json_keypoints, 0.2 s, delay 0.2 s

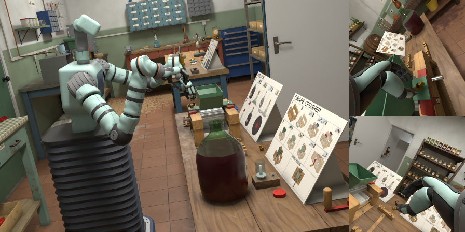R 485 -327 1121, 32 40 -86, 92 8 38, 25, tips 13 20 104, 20 58 105, 5 59 105. L 538 17 975, 10 5 -99, -49 87 0, 26, tips 12 -20 104, 20 -58 105, 5 -59 105. Base. Camera 416 -1802 1409, 1 96 -27, 99 -6 -15
{"right": {"points": [446.8, -375.9, 1224.5, 463.8, -329.3, 1112.9, 505.7, -325.7, 1130.1], "thumb": [12.7, 20.3, 104.4], "index": [20.1, 58.3, 105.1], "middle": [5.1, 58.5, 105.1]}, "left": {"points": [526.4, 10.4, 1093.8, 526.6, 36.9, 974.6, 549.3, -3.1, 974.6], "thumb": [12.3, -20.0, 104.4], "index": [19.9, -58.5, 105.2], "middle": [5.2, -58.8, 104.9]}, "base": [0.0, 0.0, 0.000]}

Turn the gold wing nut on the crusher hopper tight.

{"right": {"points": [446.8, -375.9, 1224.5, 463.9, -329.3, 1112.9, 505.6, -325.7, 1130.0], "thumb": [12.7, 19.8, 104.4]}, "left": {"points": [526.4, 10.3, 1093.7, 524.7, 40.1, 974.4, 551.1, -6.3, 974.4], "thumb": [58.6, -67.5, 78.7], "index": [22.2, -112.9, 89.1], "middle": [4.2, -112.5, 99.4]}, "base": [0.0, -0.1, 0.000]}
